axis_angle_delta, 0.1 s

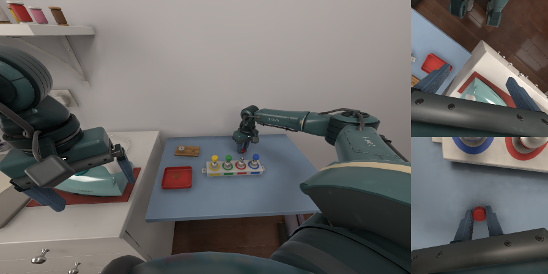R 472 -454 13, 0 0 -100, 11 99 0, 24. L 343 75 247, 0 0 -100, 0 100 0, 110. Base. Camera 105 -41 494, 70 -38 -61, -48 -88 0

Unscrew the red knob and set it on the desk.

right position: 0.0 0.0 -0.1; rotation: 0.06 1.00 -0.02 0.1; gripper: 3.7
left position: 0.0 0.0 0.0
base: 0.0 0.0 0.0
